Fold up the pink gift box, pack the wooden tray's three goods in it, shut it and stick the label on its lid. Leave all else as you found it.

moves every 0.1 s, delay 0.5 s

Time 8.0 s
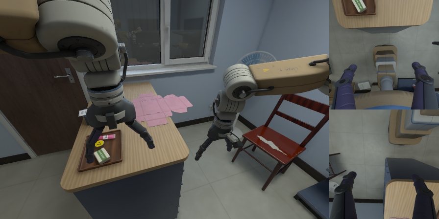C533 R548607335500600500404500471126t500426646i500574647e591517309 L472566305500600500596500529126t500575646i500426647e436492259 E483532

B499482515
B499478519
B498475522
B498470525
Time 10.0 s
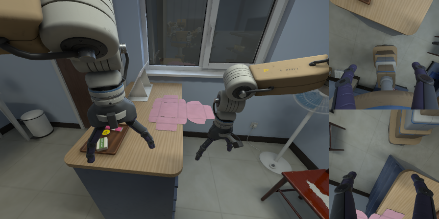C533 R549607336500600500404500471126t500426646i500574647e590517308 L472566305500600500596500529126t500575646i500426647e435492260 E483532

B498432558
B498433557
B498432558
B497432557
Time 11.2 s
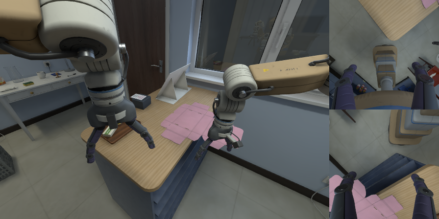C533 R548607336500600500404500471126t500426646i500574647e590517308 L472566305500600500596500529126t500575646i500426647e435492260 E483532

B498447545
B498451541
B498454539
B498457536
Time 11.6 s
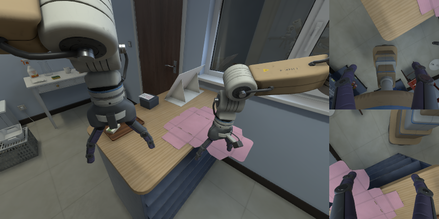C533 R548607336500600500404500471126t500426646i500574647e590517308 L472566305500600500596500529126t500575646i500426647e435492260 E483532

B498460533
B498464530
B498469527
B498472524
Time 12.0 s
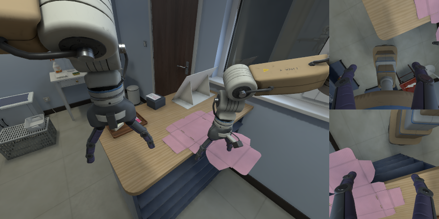C533 R548607336500600500404500471126t500426646i500574647e590517308 L472566305500600500596500529126t500575646i500426647e435492259 E483532

B498475521
B499480517
B499484514
B499488510
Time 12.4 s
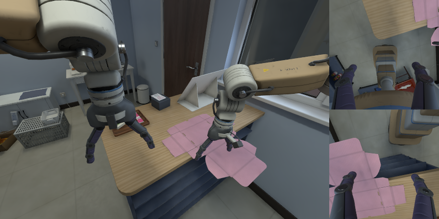C533 R548607336500600500404500471126t500426646i500574647e590517309 L472566305500600500596500529126t500575646i500426647e435492259 E483532

B499492507
hold
hold
hold
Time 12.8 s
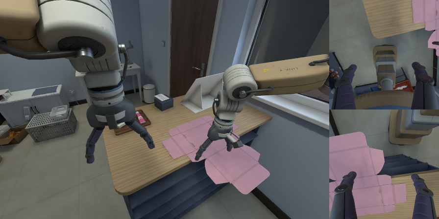C533 R548607336500600500404500471126t500426646i500574647e591517309 L472566305500600500596500529126t500575646i500426647e436492259 E483532

hold
hold
hold
B501497501
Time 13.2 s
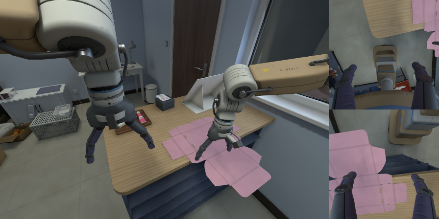C533 R548607335500600500404500471126t500426646i500574647e591517310 L472566305500600500596500529126t500575646i500426647e437492259 E483532

B502491502
B503483503
B505475504
B507467506
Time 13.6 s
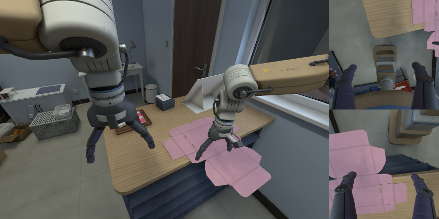C533 R549607336500600500404500471126t500426646i500574647e592517310 L472566305500600500596500529126t500575646i500426647e438492259 E483532

B509460508
B510454509
B511449510
B513443511
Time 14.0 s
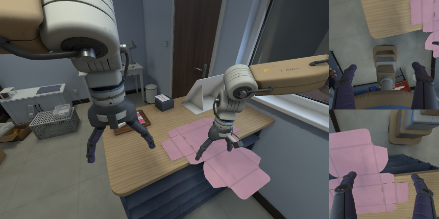C533 R549607336500600500404500471126t500426646i500574647e592517310 L473566305500600500596500529126t500575646i500426647e438492259 E483532

B514438512
B515433512
B515433513
B515431513
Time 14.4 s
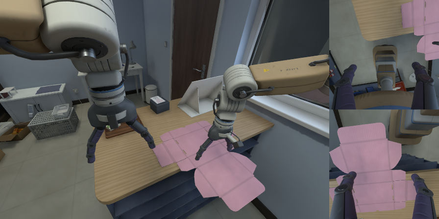C533 R549607336500600500404500471126t500426646i500574647e590517308 L473566305500600500596500529126t500575646i500426647e436492258 E483532

B516429514
B516431513
B515432513
B514433513
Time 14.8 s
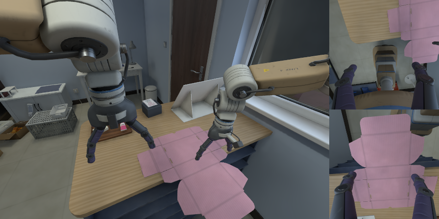C533 R549607336500600500404500471126t500426646i500574647e589517308 L472566305500600500596500529126t500575646i500426647e435492258 E483532

B514436512
B514439511
B513443511
B511449510
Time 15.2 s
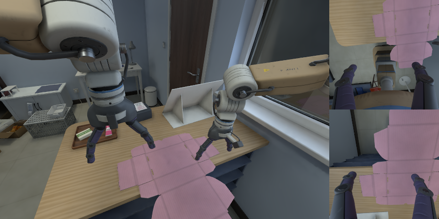C533 R549607336500600500404500471126t500426646i500574647e589517308 L472566305500600500596500529126t500575646i500426647e434492257 E483532

B510454509
B509461507
B507468506
B505476505
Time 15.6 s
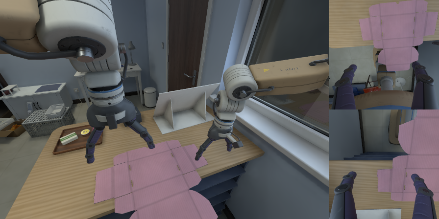C533 R548607335500600500404500471126t500426646i500574647e589517308 L472566305500600500596500529126t500575646i500426647e434492258 E483532

B503484503
B502492501
hold
hold
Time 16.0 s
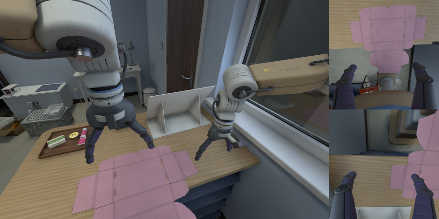C533 R548607335500600500404500471126t500426646i500574647e589517309 L472566305500600500596500529126t500575646i500426647e435492258 E483532

hold
hold
hold
E508510
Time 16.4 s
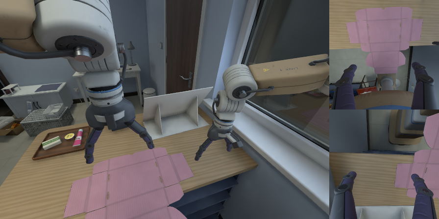C533 R548607335500600500404500471126t500426646i500574647e591517310 L472566305500600500596500529126t500575646i500426647e436492259 E483532

E527534
E549562
E563580
E559576
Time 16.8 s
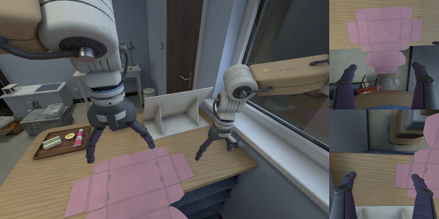C533 R549607336500600500404500471126t500426646i500574647e592517310 L472566305500600500596500529126t500575646i500426647e438492259 E483532

E540552
hold
hold
hold
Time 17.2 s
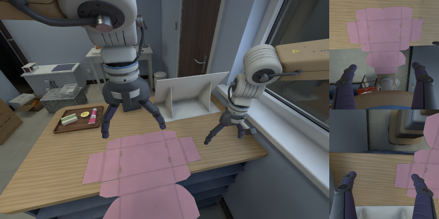C542 R562603330500600500401500483126t500426646i500574647e601513299 L482563309500600500599500517126t500575646i500426647e442489268 E490541

hold
hold
hold
hold
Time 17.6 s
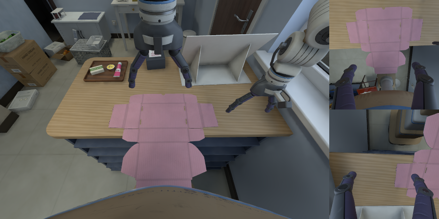C555 R578599321500600500400500500126t500426646i500574647e612509284 L496558313500600500600500500126t500575646i500426647e449484279 E500554

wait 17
R493496498501486499500t500505500i500494500 L488499498502500498500t500495500i500506500
R487494497502472498500t500512500i500488500 L477499498503500496500t500488500i500512500
R483492497503466497500 L471499498504500494500t500488500i500512500
R484492498503467497500t500510499i500490499 L472499497504500495500t500490500i500511500
R485493498502467498500t500507500i500489500 L474500497503500496500t500493500i500511500
R487493497502467498500t500506500i500489500e490491502 L475502497503500496500t500495500i500511500
R487493497502467498500t500505500i500488500e490490501 L476505498503500496500t500495500i500511500
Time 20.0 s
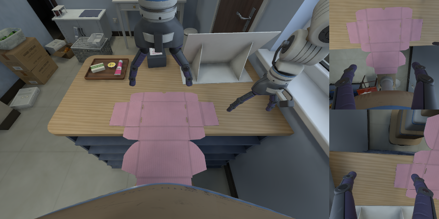C555 R577598320500600500400500493126t500427646i500573647e611508283 L495558313501600501600499499126t500574646i500427647e446484281 E500554

R485493497502467498500t500506500i500489499e491492501 L477509498502500497500t500494500i500511499
R485494497503467498500t500507500i500488494 L479513498502500498500t500493499i500511494
R486495497503466498500t500508500i500488489 L481516498t500492500i500512490
R486495498502467498500t500508499i500487485 L484518498t500492499i500513485
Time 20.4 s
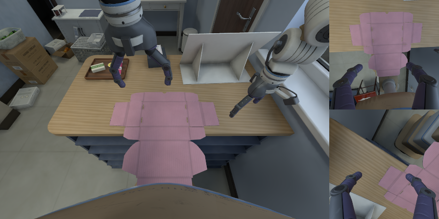C555 R572596320503600505416505446101t500440646i500558647e608505285 L484558313508599506600492499101t500560646i500442647e429483283 E500554

R486495498501467499500t500508496i500489489 L486519499t500492496i500511488
R486496498501467499500t500508493i500491494 L487520499500500499500t500492493i500510493
R487497497501467499500t500508490i500497498e496496501 L487520499t500492491i500503498
R486498497501467499500t500512487i500497499e496497501 L487520499t500488488i500503500
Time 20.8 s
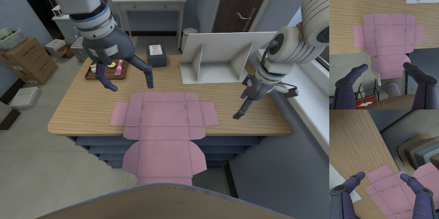C555 R566593319502599510452510413080t500448646i500544645e605501285 L475562313513599510599487498080t500552646i500456646e415486284 E500554

R486499497501466500500t500511491e496499502 L487520498t500489490
R487500498501466500500t500509495e497500502 L487521498t500491494
R487499498501466500500t500502502i500497499 L487520499t500497501i500503499
R486500498500466500500t500501503i500487495 L487520498t500499503i500512495
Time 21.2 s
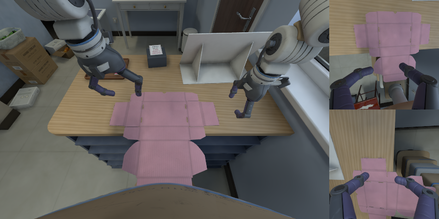C555 R560592319499599513500513401055t500458643i500529631e603500285 L469571313514598510599486498055t500542643i500471631e408490287 E500554

R486500498500466500500t500497500i500500501 L488520498t500503500i500501500
R486501498500466500500t500504497i500500501 L488521498t500496497i500501500
R486501498500466500500t500502497i500506503 L489522499t500498497i500494502
R486502498500466501500e488500506 L492522499i500496501
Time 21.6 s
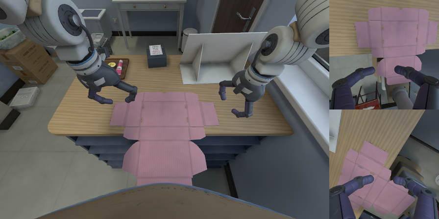C555 R554592318494599512548514413039t500471631i500527630e602499285 L463580313515598510599485498039t500529630i500473631e403496289 E500554

R487506498500467501500 L495523498
R490520499500473500500 L498523498
R493532498500480500500i500501500 L499522499e504512507
R496523499500489500500 L500513500e504505504
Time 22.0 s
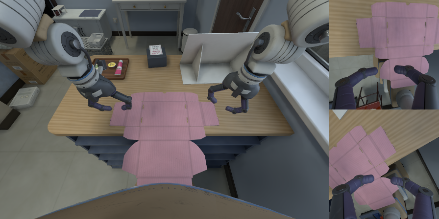C555 R548593318489599508584513447035t500471632i500522630e599499287 L458590313515598510599485498034t500529631i500478630e399502291 E500554

R499508498 Le502503502
R500499498
hold
hold
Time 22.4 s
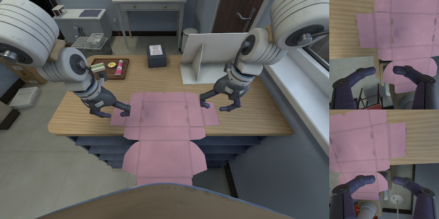C555 R543597318487599501599513490035t500473630i500525631e594501291 L456600313515598510599486499036t500526630i500474630e398508294 E500554

hold
R500498499 L500498499
L500497498
R501498498
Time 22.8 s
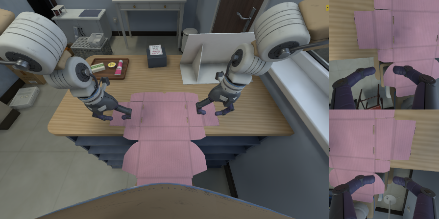C555 R542604317487599500599513500036t500473630i500526631e592505293 L456604313515598510599486498036t500526630i500474630e399510294 E500554

hold
L501499499
hold
R500501499 L500501499e501508502
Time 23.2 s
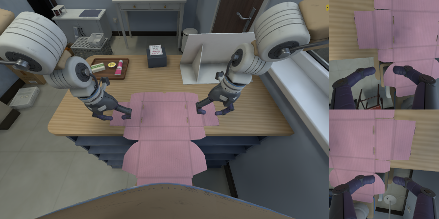C555 R542604317487599500599513500036t500473630i500526631e592505293 L456604313515598510599486498036t500526630i500474630e399510294 E500554

R500507499e505518503 L500507499e497521504
R500515499e509533505 L500515498500501500500e495534505
R500521499e508539506 L500521499e495541505
R500524499e506540506 L500525499e496543506
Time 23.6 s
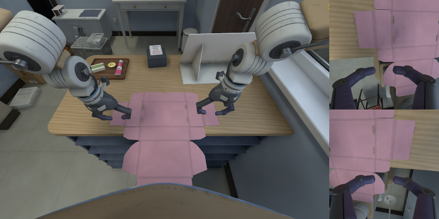C555 R542603317487599500599513500036t500473630i500526631e592505293 L456604313515598510599486498036t500526630i500474630e399510294 E500554

R500521499e504534504 L500522499e498536504
R500520498e504532503 L500520498e499534503
R499519498e503533503 L500519498e499534503
R500522499e504537504 L500521499e499538504
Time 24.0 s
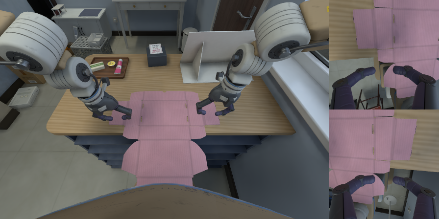C555 R542604317486599500599514500036t500473630i500526631e594508294 L456604312514598510599486498036t500526630i500474630e398514296 E500554

R500520499e504536504 L500519499e500537504
R500512499e503530502 L501512499e500530503
Re502520502 Le501520502
L500500498
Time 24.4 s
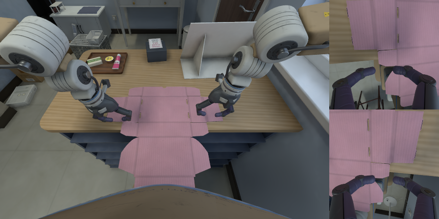C555 R542605317486599500599514500036t500473630i500526631e597514295 L456605312514598510599486498036t500526630i500474630e396521296 E500554

hold
hold
R500500499
R500503499 L500502499
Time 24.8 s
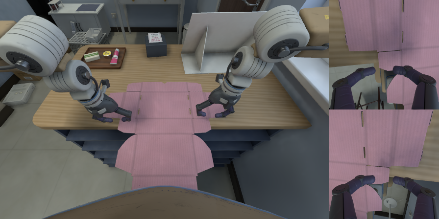C555 R542604316486599500599514499036t500473630i500526631e599520296 L456604311514598510599486498036t500526630i500474630e395527297 E500554

R500514499500500501500e498503501 L501514500e502502502
R500524500e498508503 L501524500e503502501
R500523500e499511503 L500522500501499500500e505501502
R500517499 L500516499e503499501
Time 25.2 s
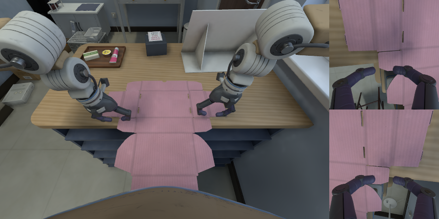C555 R542603316487599500599513500036t500473630i500526631e599521296 L456603311514598510599486498036t500526630i500474630e395528297 E500554

R500508499501500500500 L500507499
L500502498500500500500
hold
Ri500502503 Li500498503
